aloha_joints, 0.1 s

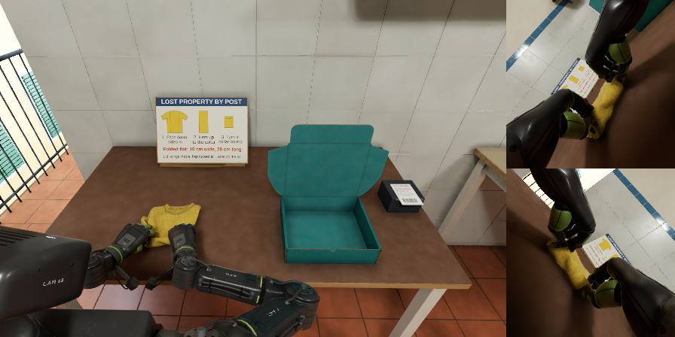R joints 48 40 -73 131 -8 -70 54, 476 -62 830, 62 0 -79, 69 47 55, 0, tips 20 46 122, 21 62 127, 4 56 126, -12 50 122, -27 52 109. L joints 61 41 -87 131 -8 -73 64, 474 57 830, 61 0 -79, -70 47 -54, 0, tips 14 -54 118, 23 -61 126, 4 -58 126, -13 -51 122, -27 -53 109. Torso joints 295. Base. Camera -121 -309 1572, 80 2 -60, 2 -100 -1
[1.060, 0.711, -1.512, 2.280, -0.136, -1.278, 1.122, 0.00, 0.014, -0.054, 0.118, 0.023, -0.061, 0.126, 0.004, -0.058, 0.126, -0.013, -0.051, 0.122, -0.027, -0.053, 0.109, 0.837, 0.704, -1.268, 2.280, -0.147, -1.221, 0.936, 0.00, 0.020, 0.046, 0.122, 0.021, 0.062, 0.127, 0.004, 0.056, 0.126, -0.012, 0.050, 0.122, -0.027, 0.052, 0.109, 0.295, 0.000, 0.000, 0.000]

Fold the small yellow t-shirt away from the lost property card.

[1.087, 0.713, -1.495, 2.280, -0.040, -1.281, 1.104, 0.00, 0.018, -0.068, 0.109, 0.020, -0.040, 0.117, 0.004, -0.048, 0.121, -0.013, -0.054, 0.122, -0.028, -0.056, 0.109, 0.880, 0.705, -1.268, 2.281, -0.052, -1.241, 0.936, 0.00, 0.017, 0.054, 0.118, 0.021, 0.048, 0.122, 0.004, 0.052, 0.123, -0.012, 0.053, 0.122, -0.028, 0.054, 0.109, 0.295, 0.000, 0.000, 0.000]
